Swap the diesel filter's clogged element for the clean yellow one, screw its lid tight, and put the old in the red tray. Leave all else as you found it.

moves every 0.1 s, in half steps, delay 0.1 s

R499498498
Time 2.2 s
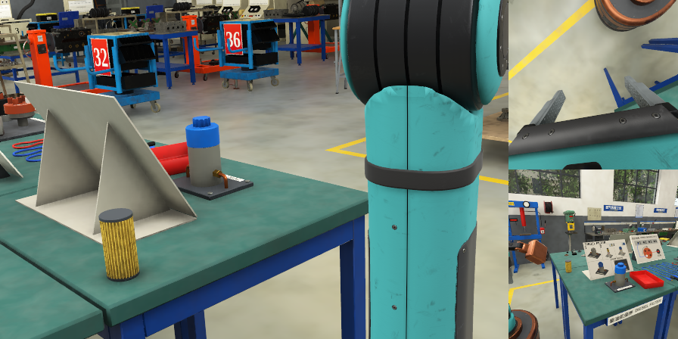C516 R600557499500600500407500463110

B503498503
B510491512
B521483523
B532475534
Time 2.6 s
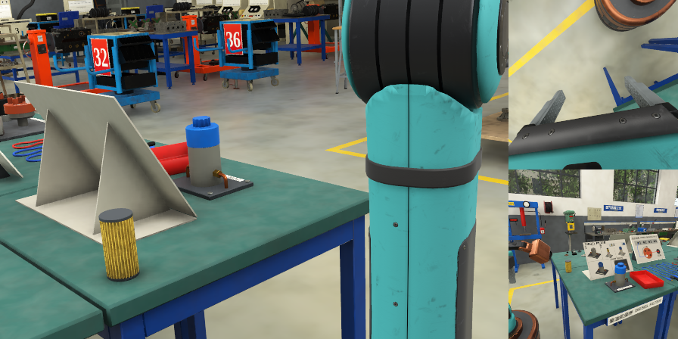C516 R597557506500600500408500460110

B540468542
B546464549
B550462553
B551461555
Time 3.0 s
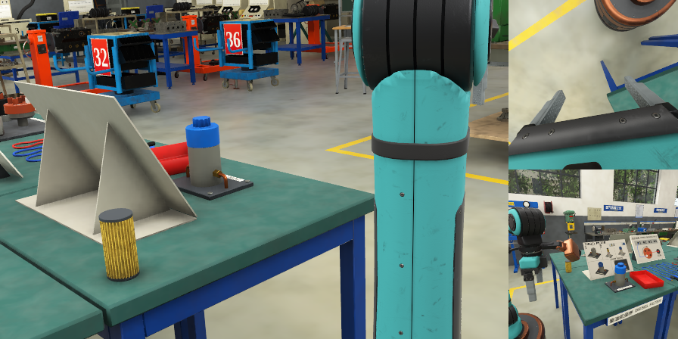C516 R584557536500600500415500447110

B549462553
B545465548
B538471541
B529477531
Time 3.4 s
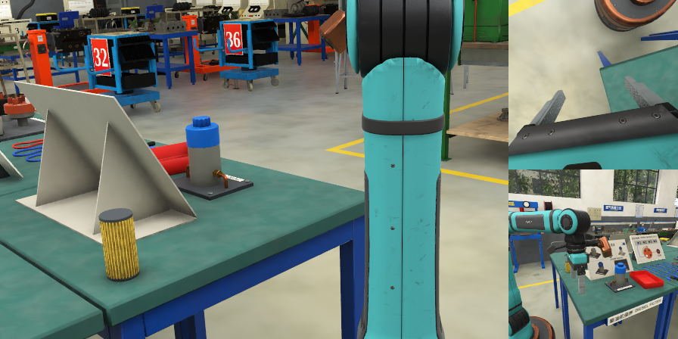C516 R566557564500600499423500436110

B518485520
B508493509
R500496494
hold
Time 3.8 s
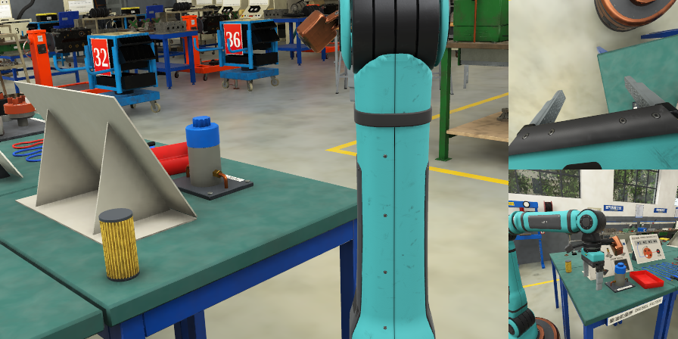C516 R560557570500600500426500433110

hold
hold
hold
hold
R468498505500524500500
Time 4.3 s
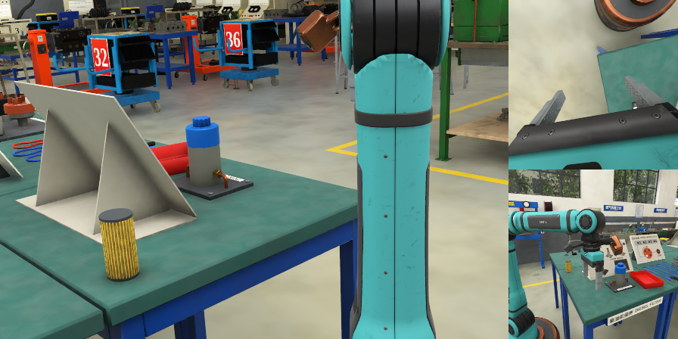C516 R560557570500600500426500433110

R433500514500550500500
R391500525500578500500
R366500532500598500500
R352500536502610499500
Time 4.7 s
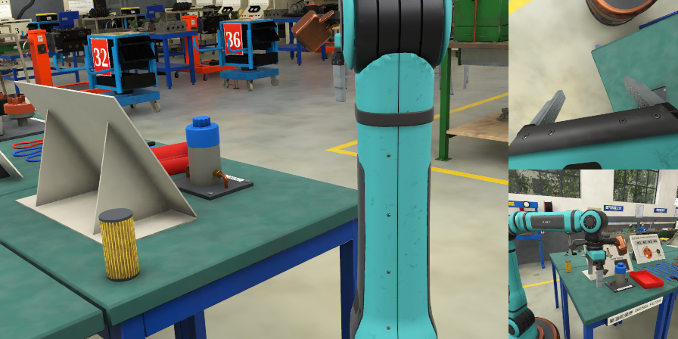C516 R550558572500600499410500456110

R344500536502614499500
R342500537502616499500
R340502537502616501500
R338502538501618502500
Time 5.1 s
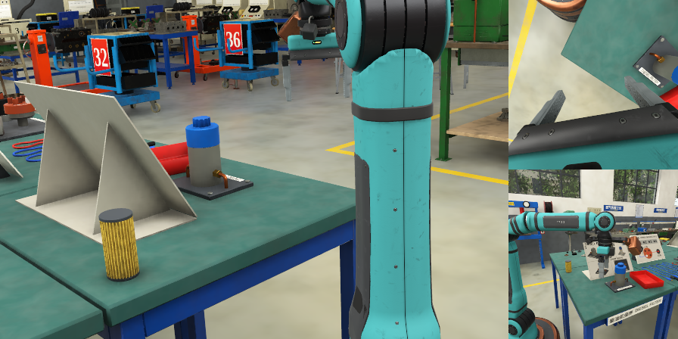C516 R526558579501600499401501516110

R336500538501620502500
R334502539501622502500
R334500539500624500500
R334502539500624500500
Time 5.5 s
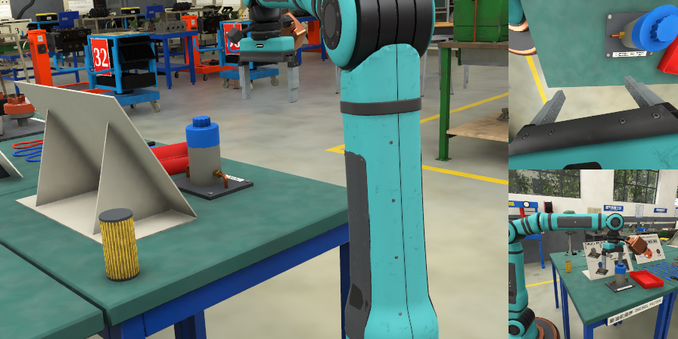C516 R501559585500600500431500573110

R334502539500624500500
R352502534501626502500
R381500526501628502500
R422498517501634502500
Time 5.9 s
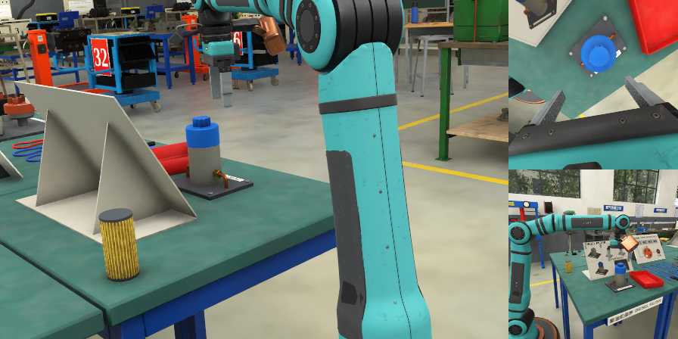C516 R476559591501600500492500600110

R458498507501638502500
R484498502500630500500
R496498499498610501500
R498498499498578501500
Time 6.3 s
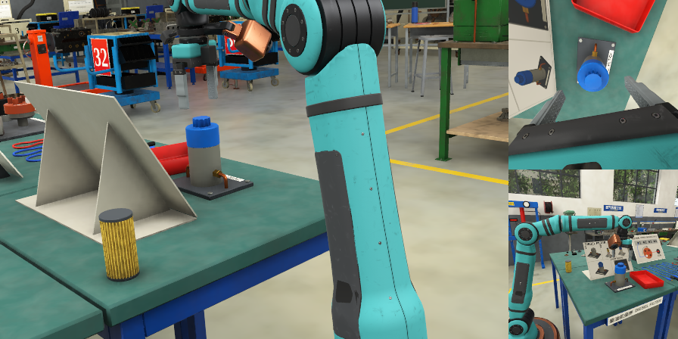C516 R469559593500600500560499580110

R499498498
hold
hold
hold
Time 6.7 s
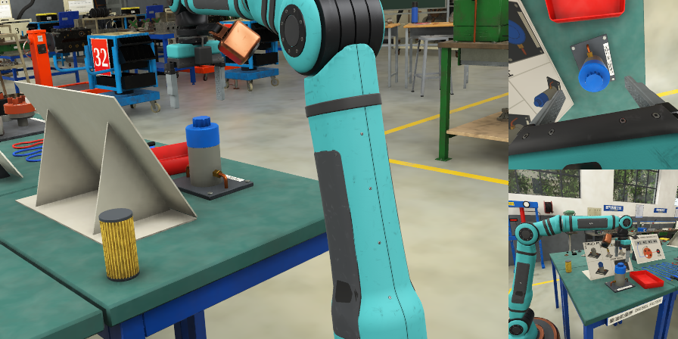C516 R468559593500600500579500562110

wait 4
R501494496
hold
hold
hold
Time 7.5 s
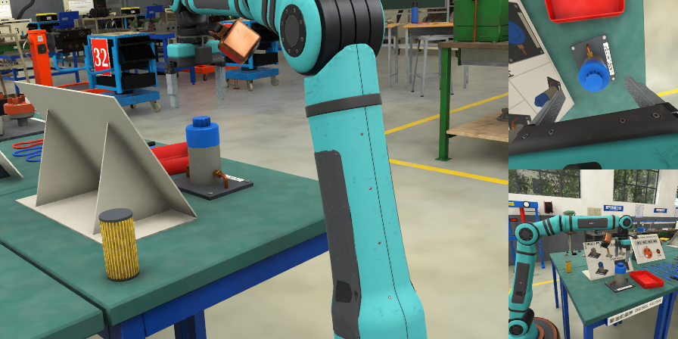C516 R469559593500600499579500561110

hold
R502518493500502500486
R506540492
R506566492
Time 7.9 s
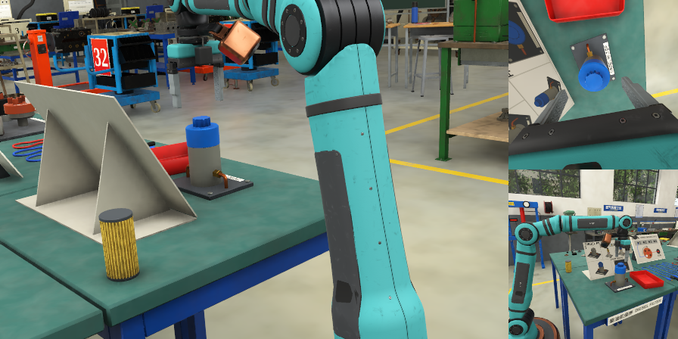C516 R469561592500600499579500561096

R505582495
R503584495
R501576496
R501556496
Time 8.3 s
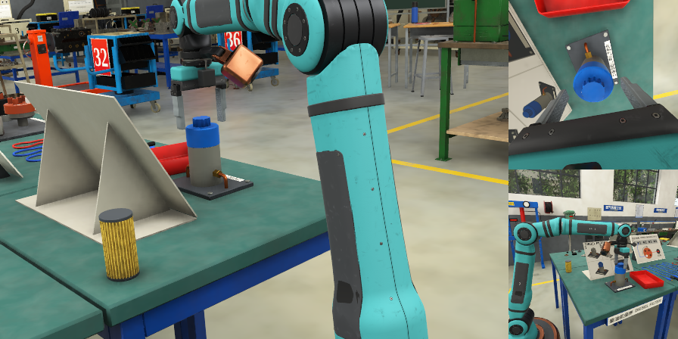C516 R469574592500600499579500561096

R501538498502500499460
R501520498502500499460
R499506498502500499460
R499498498500500500460
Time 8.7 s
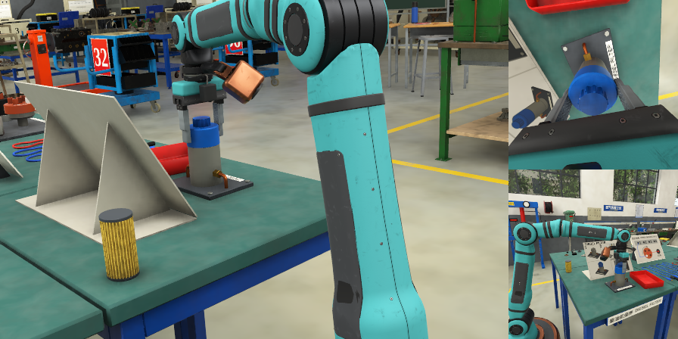C516 R470579592500600500579500561073

R499498496500500500490
R499498496500500500490
R499498496500500500490
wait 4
R501498498500454500500
R501498498500408500500
R501498498500370500500
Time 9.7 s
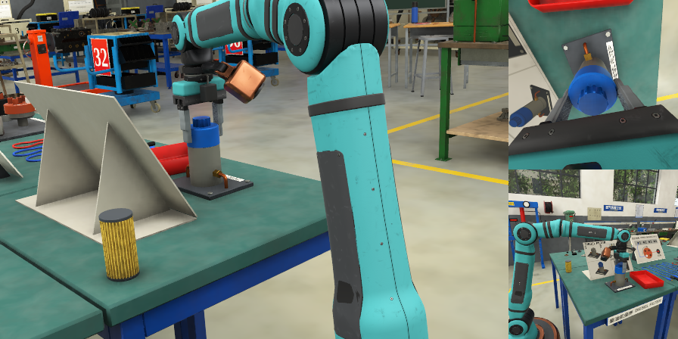C516 R470579592500600500568500574073

R501498498500356500500
R501498498500350500500
R501498498500350500500
R499498496500350500500
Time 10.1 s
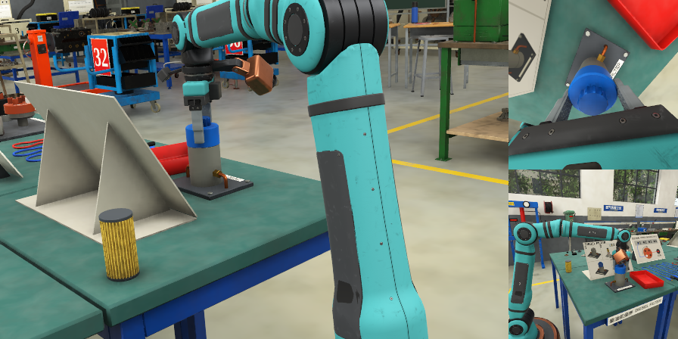C516 R470579592500600500495500600073

R499496496500350500500
R499496496500350500500
R499496496500350500500
R499496496500350500500
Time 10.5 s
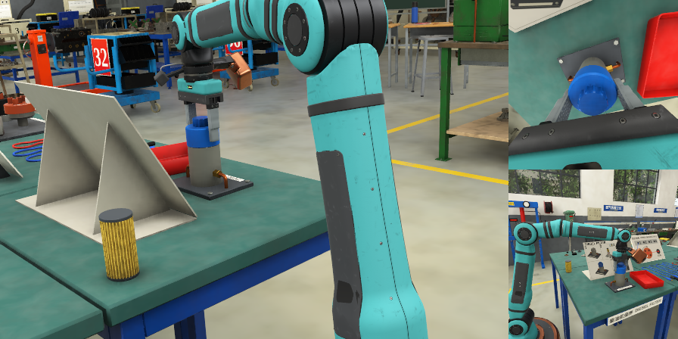C516 R470579593500600500424500565073

R498496494500350500500
R498496494500350500500
R498496494500350500500
R498496494500350500500
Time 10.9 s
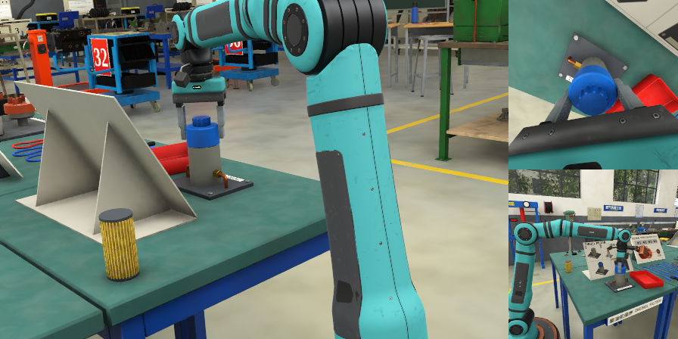C516 R469579593500600500400500499073

R500496492500350500500
R500496492500350500500
R500496492500348500500
R500496492500348500500
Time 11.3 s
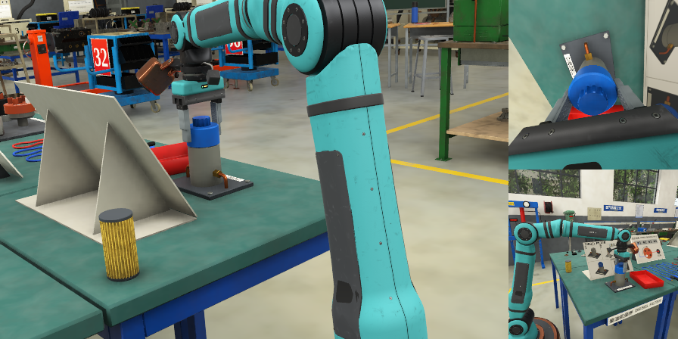C516 R469579593500600500432500427073

R500496492500350500500
R502496491500350500500
R502496493500350500500
R502496493500350500500
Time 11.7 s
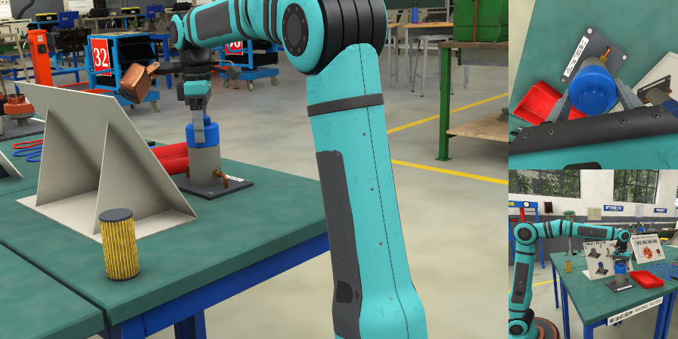C516 R469579592500600500518500402073

R502496493500350500500
R502496493500350500500
R502496493500350500500
R503496495500350500500
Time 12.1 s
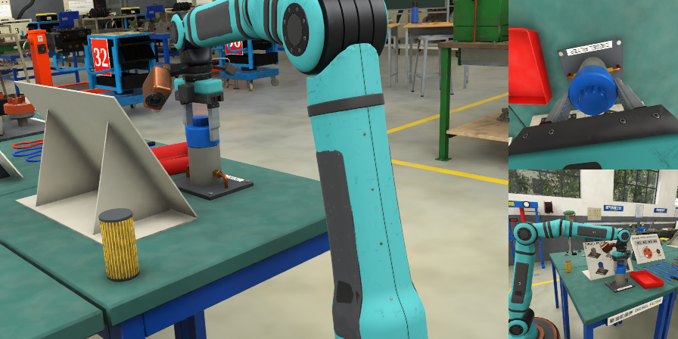C516 R469579592500600500584500445073

R503496495500350500500
R503496495500390500513
R501496498500476500500
R502496499500560500500
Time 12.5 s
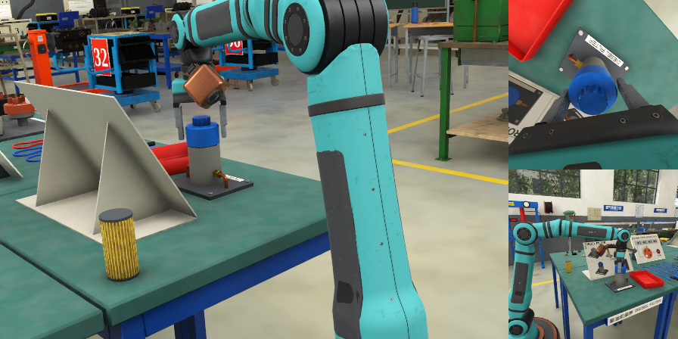C516 R469579592500600500600500504086

R500496500500616500500
R500496500500640500500
R499496498500648500500
R499498498500650500500
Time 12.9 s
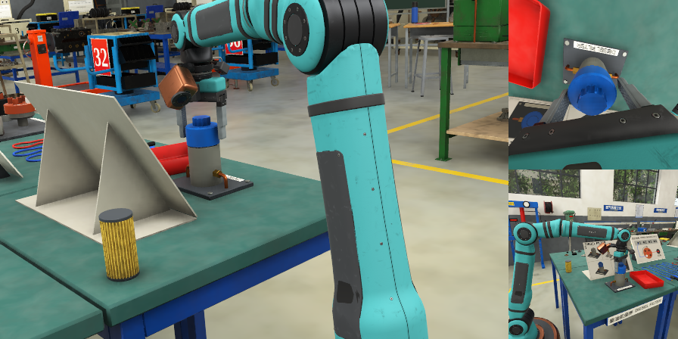C516 R469578592500600500581500441086

R501498498502650499500
R501498498502650499500
R501498498502650501500
R499496498502650501500
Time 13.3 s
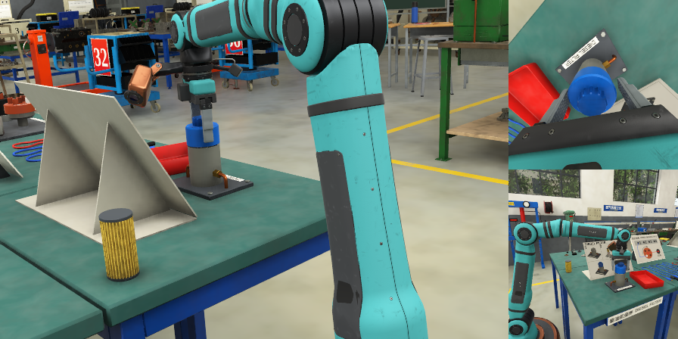C516 R469579592501600500512500401086

R499496498502650501500
R499496498500650500500
R499498498500648500500
R501498498500648500500
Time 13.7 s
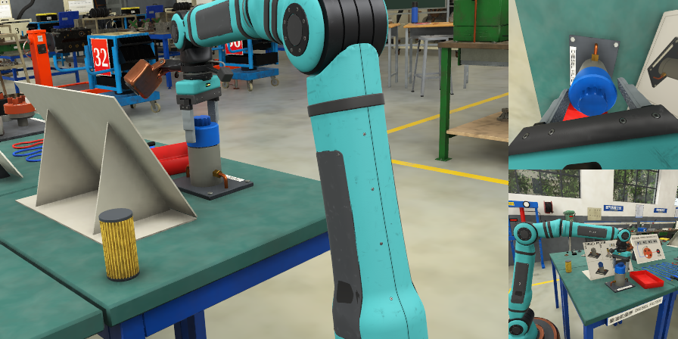C516 R469578592500600499436500423086

R501498498502650499500
R501498496502650499500
R499496496502650499500
R499496496502650499500
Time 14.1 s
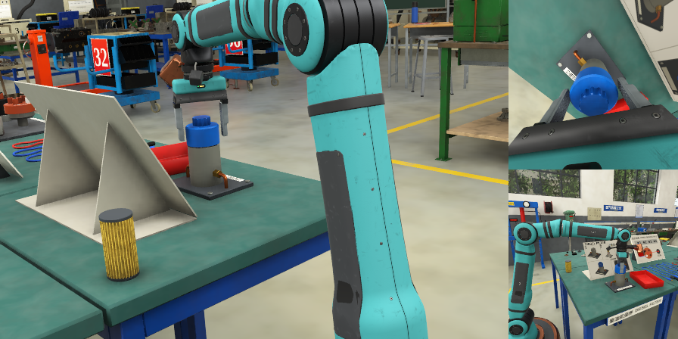C516 R469579592500600500400500494086

R499496498499650498500
R499498498499648498500
R499498498499648498500
R499498498500648500500
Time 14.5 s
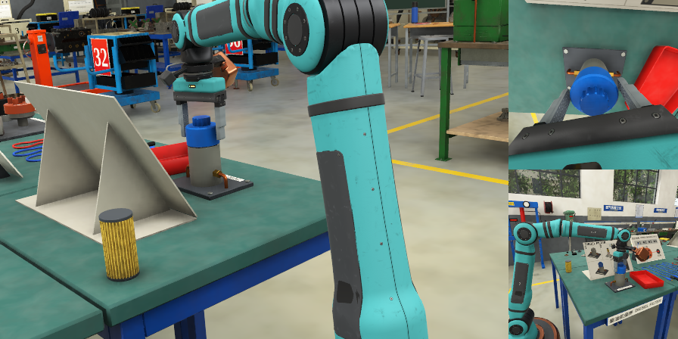C516 R469579592500600500427500569086

R501498498500650500500
R501496498500650500500
R501498498499650498500
R499496498499650498500
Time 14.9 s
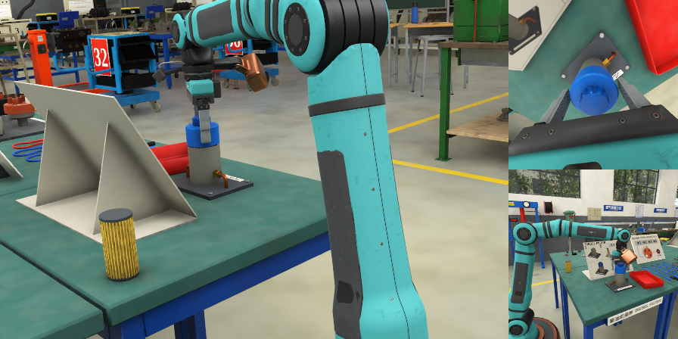C516 R469578592499600500501500600086

R499498498499650498500
R499498498500644500460
R499498496498576501460
R499496496498488501460
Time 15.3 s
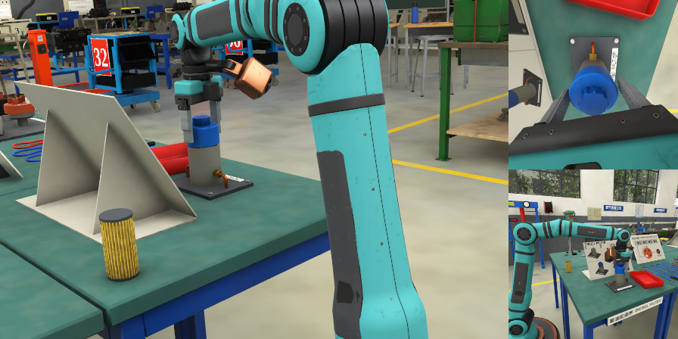C516 R469579592500600501568500573074

R499496496498410501460
R499496496498370501490
R499496496498354501490
R499496496498350501490
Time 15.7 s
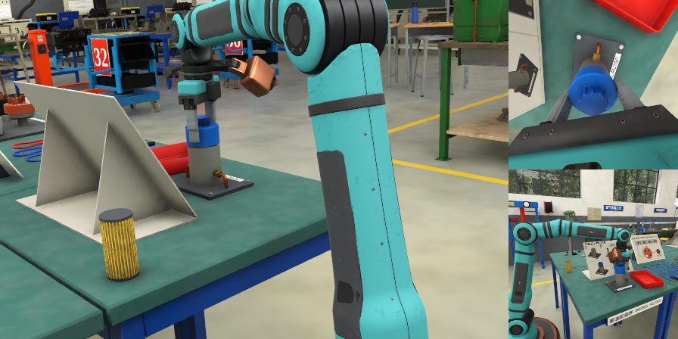C516 R469579592500600501520500598073

R499496496498348501500
R498496494499348498500
R500496494499348498500
R500496494499348498500
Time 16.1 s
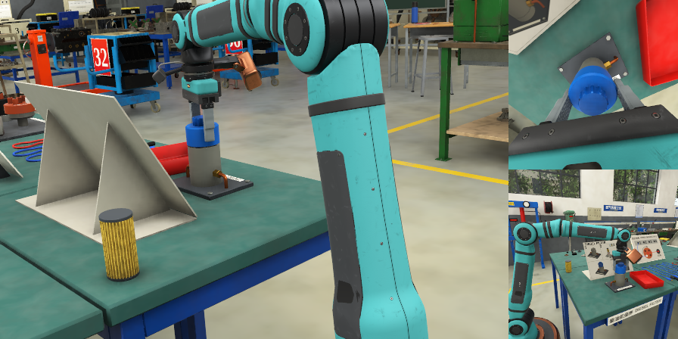C516 R469578593500600500442500582073

R500496494499348498500
R500496494499348498500
R500496494499348498500
R500496494499348498500
